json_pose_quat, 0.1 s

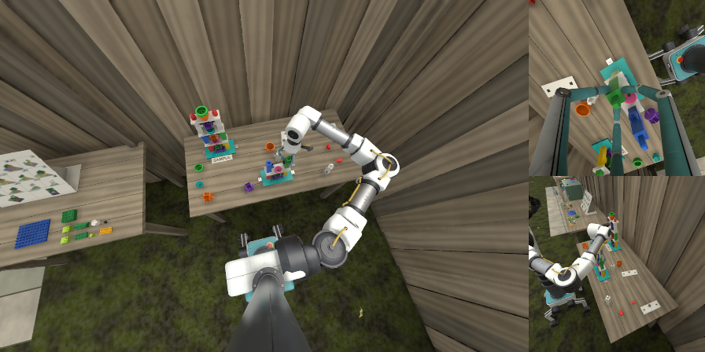R 498 -245 210, 1 0 -100, -49 87 -1, 25, tips 0 -21 198, 14 8 199, -17 10 198. Base. Camera 113 -22 1081, 35 -8 -93, -23 -97 0
{"arm": {"position": [0.498, -0.245, 0.210], "rotation": [0.002, -0.254, 0.967, -0.002], "gripper": 0.025, "thumb": [0.000, -0.021, 0.198], "index": [0.014, 0.008, 0.199], "middle": [-0.017, 0.010, 0.198]}, "base": [0.000, 0.000, 0.000]}

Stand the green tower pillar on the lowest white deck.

{"arm": {"position": [0.498, -0.245, 0.206], "rotation": [0.003, -0.255, 0.967, -0.001], "gripper": 0.010, "thumb": [-0.001, -0.006, 0.193], "index": [0.002, 0.001, 0.194], "middle": [0.001, -0.006, 0.189]}}
